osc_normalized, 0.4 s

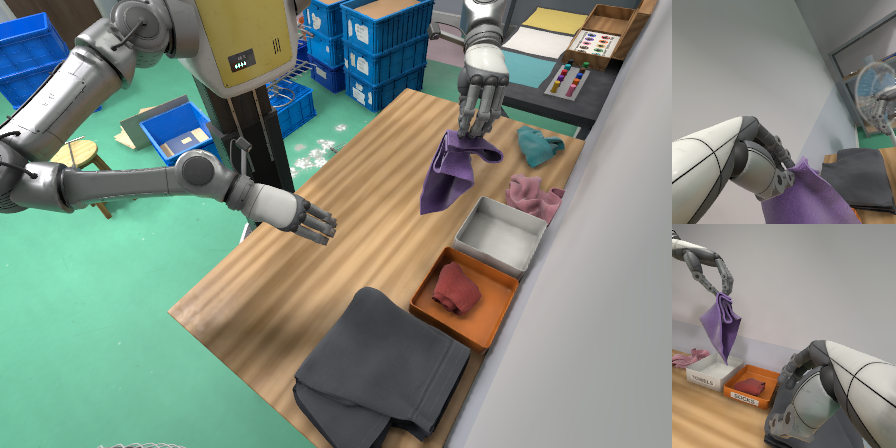R 582 -176 1077, 15 51 -85, 94 19 28, 43, tips 14 21 134, 25 81 135, 7 81 135, -11 81 132. L 687 106 1204, 24 -39 -89, -68 58 -44, 1, tips 18 -44 133, 25 -61 135, 6 -61 135, -11 -56 132. Base. Camera 955 -396 1601, -51 36 -78, 64 76 -7

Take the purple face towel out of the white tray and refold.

[0.003, 0.074, 0.002, 0.219, 0.139, -0.032, 0.14, 0.000, 0.000, 0.000, 0.000, 0.006, 0.000, 0.000, 0.000, 0.000, 0.000, 0.000, 0.000, 0.056, -0.034, 0.095, -0.028, 0.049, 0.277, 1.00, 0.000, 0.000, 0.000, -0.002, 0.007, -0.003, 0.003, 0.008, -0.003, 0.000, 0.000, 0.000, 0.000, 0.000, 0.000]
